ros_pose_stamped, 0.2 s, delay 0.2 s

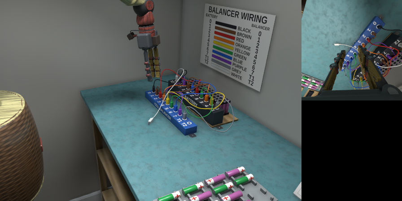R 682 40 180, 8 -11 -99, 79 61 0, 40. Base. Camera 239 -877 576, 38 80 -45, 90 -43 0
pose: {position: {x: 0.6825, y: 0.0401, z: 0.1797}, orientation: {x: 0.438, y: 0.896, z: -0.031, w: 0.061}}
gripper: {position: 0.0397}
base: {forward: 0.0000, left: 0.0000, turn_left: 0.000}

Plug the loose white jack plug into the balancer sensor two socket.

pose: {position: {x: 0.6714, y: 0.0225, z: 0.1778}, orientation: {x: 0.654, y: 0.751, z: -0.060, w: 0.070}}
